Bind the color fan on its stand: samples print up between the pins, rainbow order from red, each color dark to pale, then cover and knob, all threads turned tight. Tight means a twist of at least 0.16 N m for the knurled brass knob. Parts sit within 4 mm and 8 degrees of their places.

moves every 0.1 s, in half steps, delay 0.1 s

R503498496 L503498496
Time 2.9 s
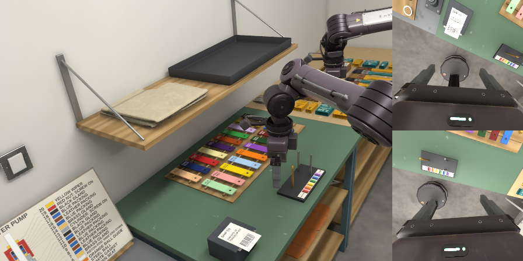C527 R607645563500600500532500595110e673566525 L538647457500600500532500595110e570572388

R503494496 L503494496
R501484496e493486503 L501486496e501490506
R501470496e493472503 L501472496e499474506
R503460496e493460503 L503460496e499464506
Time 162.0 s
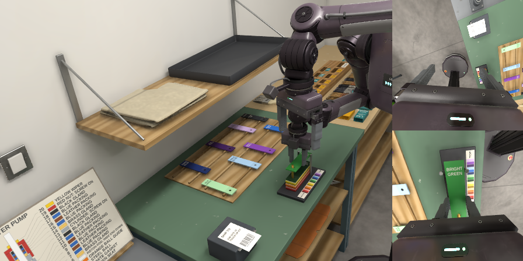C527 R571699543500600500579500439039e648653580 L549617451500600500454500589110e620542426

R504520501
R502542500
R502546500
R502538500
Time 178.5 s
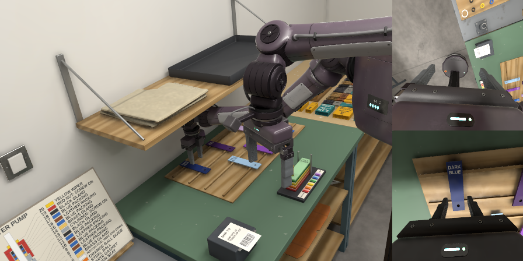C527 R471712584500600500561500579047e551642542 L525617418500600500454500589110e596541392

R502540502
R504520499
R505502497500500502500
hold
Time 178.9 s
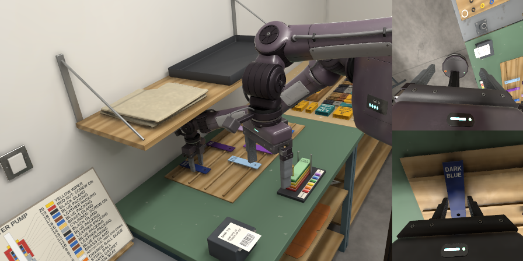C527 R471721584501600500561500579047e548638544 L524617418500600500454500589110e596542392

hold
hold
hold
hold
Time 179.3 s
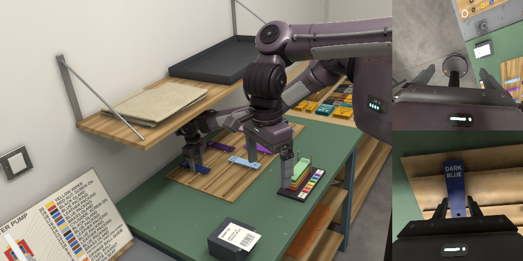C527 R471721584500600500561500579047e548639544 L525617418500600500454500589110e596541392

hold
hold
R507496497500500500460
R507496497500500500460
R505496497500500500460
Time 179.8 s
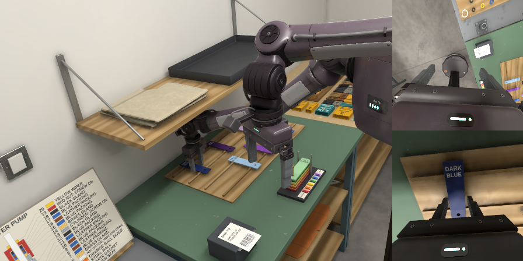C527 R471721584500600500561500579047e548639544 L525617418500600500454500589110e596541392

hold
R504496499500500500460
R504496499500500500490
R505482497500500502490
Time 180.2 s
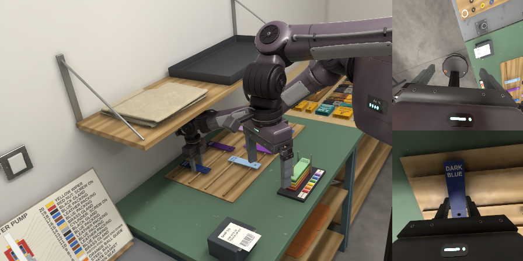C527 R471721584500600500561500579039e548639544 L524617418500600500454500589110e596541392

R507458495500500502490
R515450487502506500500
R530456471500516500500
R549468451500528500500
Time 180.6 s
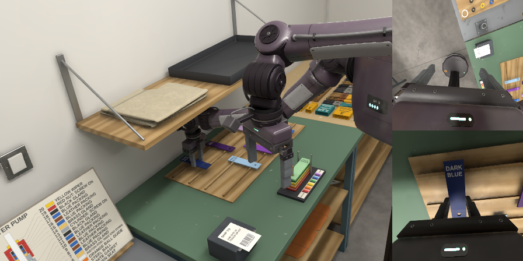C527 R473713582499600500564500577039e552644542 L524617418500600500454500589110e596541392

R566474436502538502500
R579476424502544502500
R586474417498548498500
R589474414497552495500
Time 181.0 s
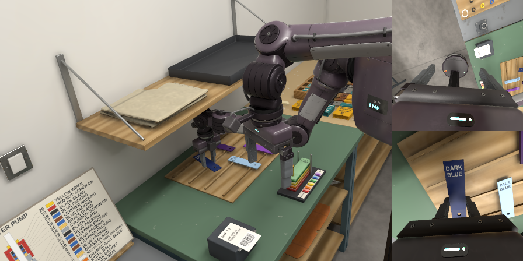C527 R487707568498600501584501555039e569657531 L525617417500600500454500589110e596541392

R589476412496554497500
R589476412498552500500
R589474412498552500500
R591474412498552498500
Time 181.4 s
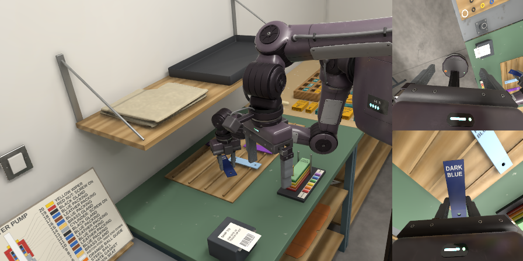C527 R506702549499600500598501518039e589663525 L525617418500600500454500589110e596542392

R589476412500552498500
R589476412500554500500
R591474414498554500500
R589474414498552500500e567476544
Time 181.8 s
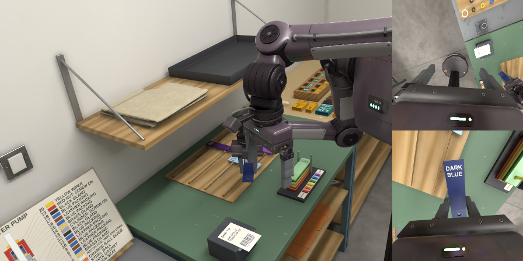C527 R525696530499600501598501478039e610662530 L525617418500600500454500589110e596542392

R587476414498550498500
R581478423498546498500
R565484440500538500500
R543490460500526500500
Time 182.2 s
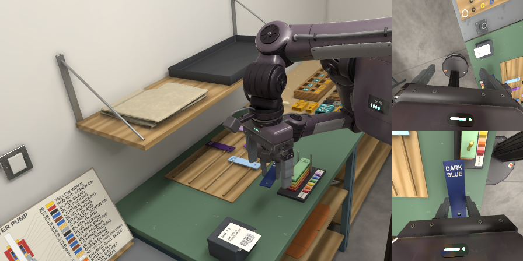C527 R543691513500600500584501445039e622655542 L525617418500600500454500589110e596542393

R522496480
hold
hold
hold
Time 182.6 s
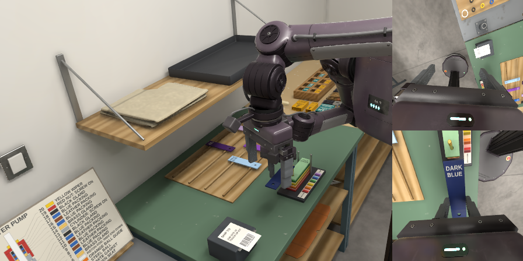C527 R546690509500600500579500439039e623653547 L524617418500600500454500589110e596542393

hold
hold
R502500502
hold
hold
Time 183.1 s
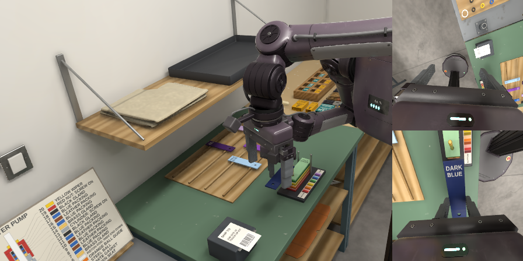C527 R546690510500600500579500439039e624653547 L525617418500600500454500589110e596542392

hold
B498499500
B489495500
B476488500
R507498506 B464481500
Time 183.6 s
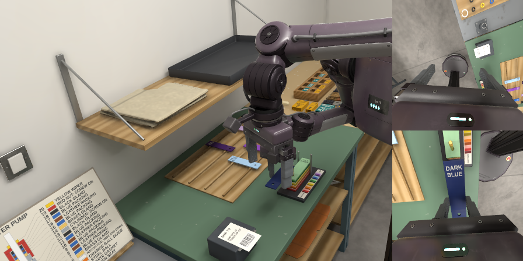C527 R547690510500600501579500439039e625653549 L525618418501600501454500589110e597542394

B455477500
B450475500
B450475500
B455477500
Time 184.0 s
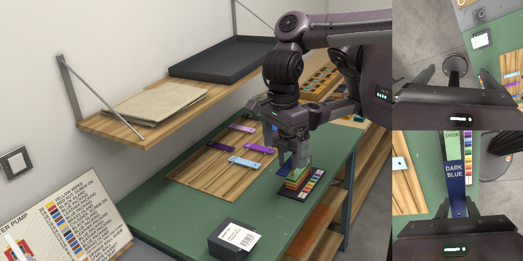C527 R560690528500600500579500439039e638652566 L539616436500600500454500589110e610541410

B465482500
B477488500
B490495500
hold
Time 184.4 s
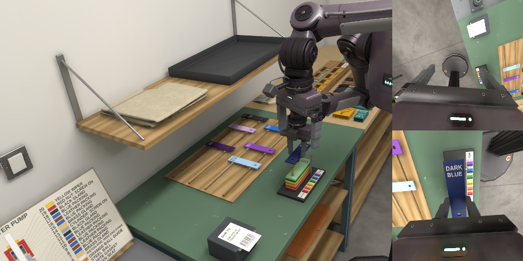C527 R571690544499600500579500439039e647653580 L549617452500600500454500589110e620542426

hold
hold
hold
hold
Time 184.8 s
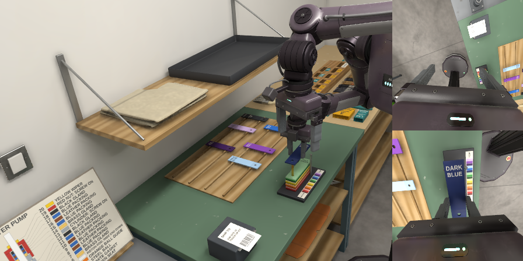C527 R570690542500600501579500439039e647653581 L548618450501600501454500589110e620542426

hold
hold
hold
hold
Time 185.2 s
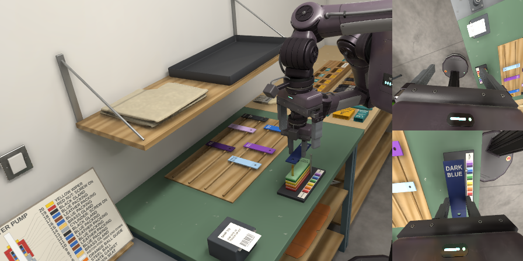C527 R571690544500600500579500439039e648653581 L549617452500600500454500589110e620542426

R503512496
R505522497
R505516497
hold
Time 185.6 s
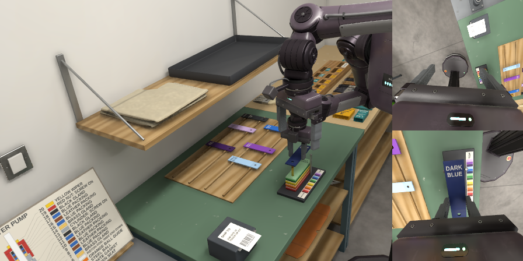C527 R570693543500600500579500439039e649653580 L549617451500600500454500589110e620542426

hold
hold
hold
R502500500
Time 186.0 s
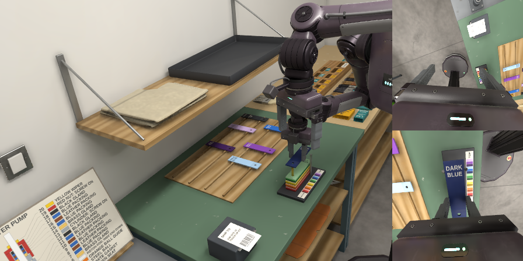C527 R570694543500600500579500439039e649653579 L549617451500600500454500589110e620542426

hold
R504500501
R504502501
hold
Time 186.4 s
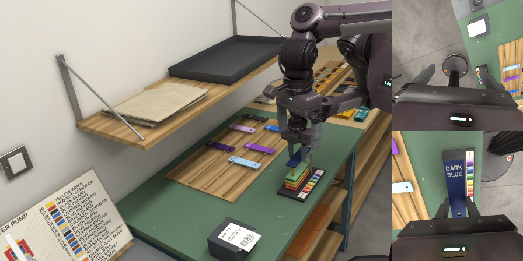C527 R570694543500600500579500439039e649653579 L549617451500600500454500589110e620542426

R502502498
R502506498
R502510498
R502510498
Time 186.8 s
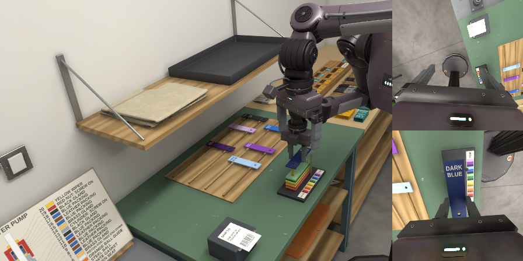C527 R570695543500600500579500439039e649653579 L549617451500600500454500589110e620542426

R502508498
R504510501
R504510501
R502510498
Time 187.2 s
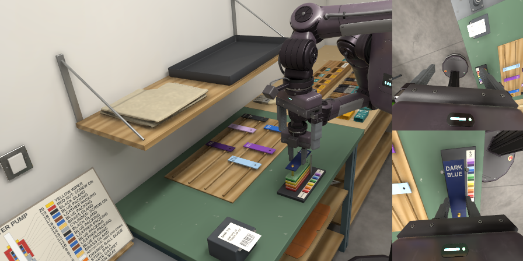C527 R570698543500600500579500439039e650653577 L549617451500600500454500589110e620542426

R502506498
hold
hold
hold
R502516498
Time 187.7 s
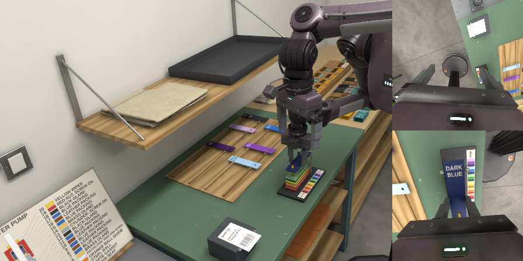C527 R570699543500600500579500439039e651653576 L549617451500600500454500589110e620542426

R502532500
R502534500
R502526498
R502514498500500500500
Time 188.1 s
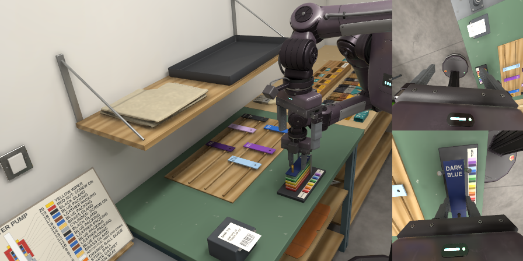C527 R570705543500600500579500439039e653654573 L549617451500600500454500589110e620542426

R504504501
hold
hold
R502500500500500500510
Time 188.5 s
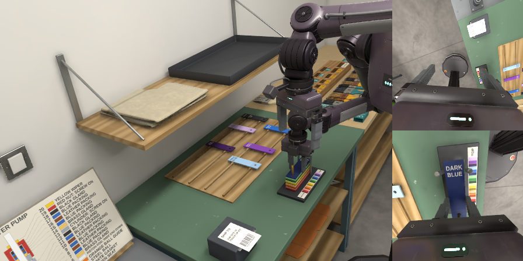C527 R571707543500600500579500439039e653654571 L549617451500600500454500589110e620542426

R502500500500500500508
hold
hold
R502498498
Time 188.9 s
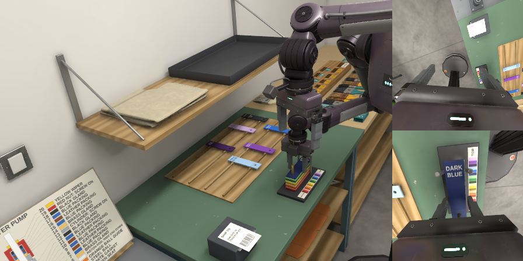C527 R570707543500600500579500439049e654654570 L549617451500600500454500589110e620542426

Re488502508
Re483504515
R502498500e480504516
R502484500e484500519
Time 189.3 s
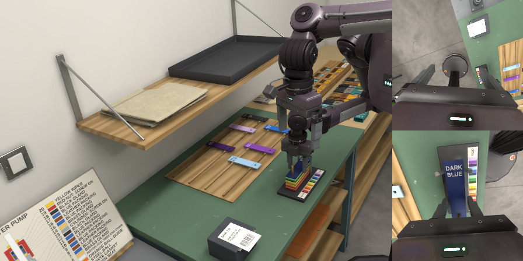C527 R570707543500600500579500439047e652654572 L549617451500600500454500589110e620542426

R500466502e485498523
R490466510
R473480523
R454492538
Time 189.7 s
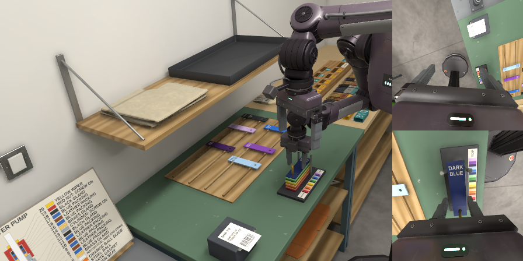C527 R569702544500600500579500439047e649654576 L549617451500600500454500589110e620542426

R438498553500498500500
R450502567500490500500
R476506579500482500500
R504510593502474502500
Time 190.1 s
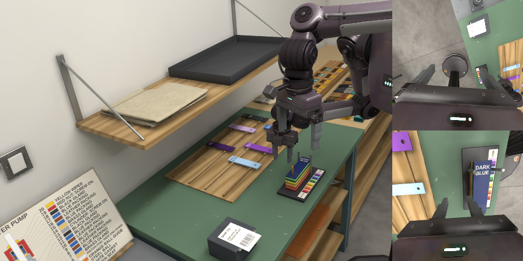C527 R558701555500600499581499442047e642659569 L549617451500600500454500589110e620542426

R519512606503468505500
R526516613507464506500
R525516617513460507500
R523516619517458507500
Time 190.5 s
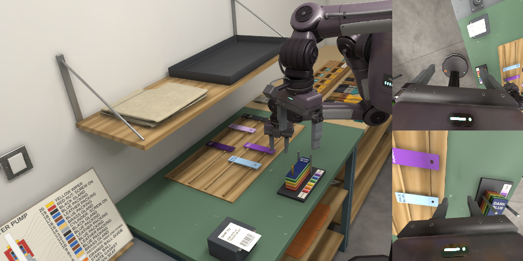C527 R560704578498600501592502462047e645660557 L549617451500600500454500589110e620542426

R523514619517458506500e478508469
R523510617520452502500e466508485
R523506617523446498500e458508483
R525504609517442495500e452510486
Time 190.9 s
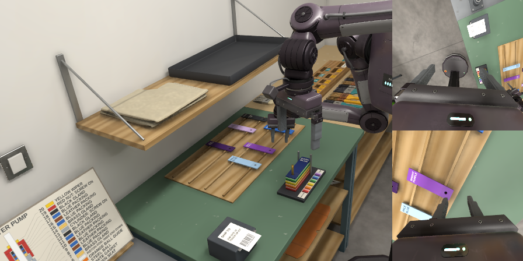C527 R565708604492599511600508495047e640662548 L549617451500600500454500589110e620542426

R523500600512442492500
R521498598508442489500 L504498499
R523500597506440489500
R524502595504442489500
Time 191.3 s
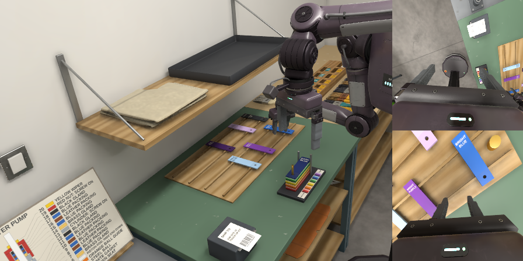C527 R570709626492598516592501539047e628664547 L549617451500600500454500589110e620542426

R522502592504444491500
R519500575500452492500
R514498552495466493500
R511496529495480495500
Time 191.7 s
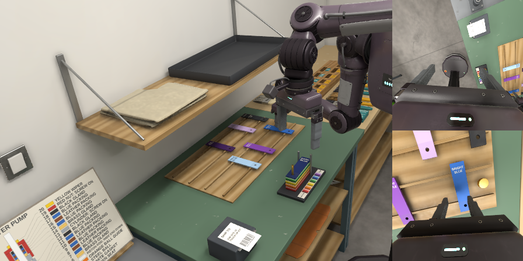C527 R574710646493599514568495573047e618664557 L549617451500600500454500589110e620542426

hold
hold
R502498498
hold
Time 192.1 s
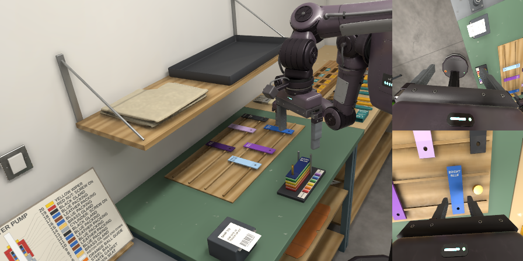C527 R575710650494599511561495579047e616663561 L549617451500600500454500589110e620542426

R502506500498500498500
R504528499493500494500
R505544497489500494500
R505548497487500493500
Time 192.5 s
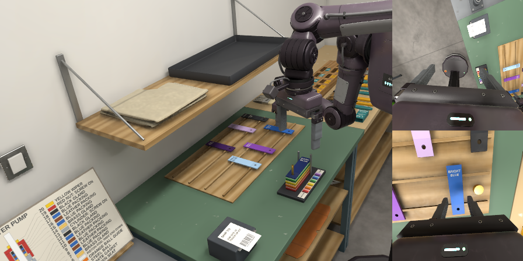C527 R576713649496600508561496579047e616663563 L549617451500600500454500589110e620542426

R503538496487500493500
R503518496
hold
hold
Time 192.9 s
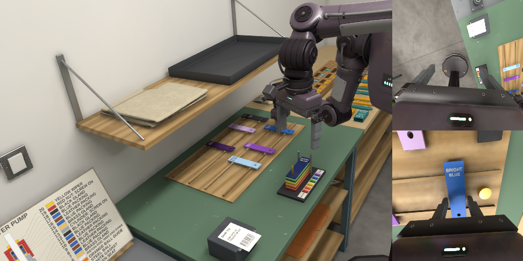C527 R576721649500600500561500579047e614662567 L549617451500600500454500589110e620542426

hold
R502498500500500500460
R502500500500500500460
R502498500500500500460
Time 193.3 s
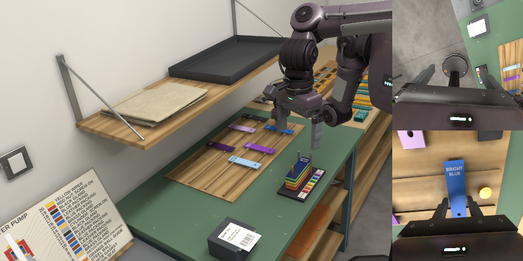C527 R576721649500600500561500579047e614662567 L549617451500600500454500589110e620542426

R502498498
R502498498500500502460
R502498498500500502490
R502492498502500500490
